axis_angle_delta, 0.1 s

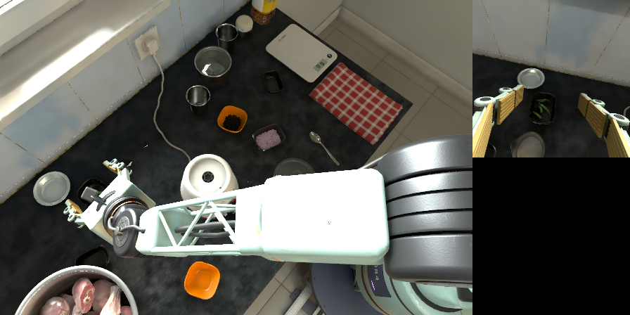R 989 -237 140, 58 -47 -67, -62 -78 1, 121. Base. Camera 654 7 966, -5 -36 -93, -100 3 4

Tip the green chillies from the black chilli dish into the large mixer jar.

position: 1.3 0.8 -0.2; rotation: 0.09 -0.48 0.87 2.3
base: 0.0 0.0 0.0
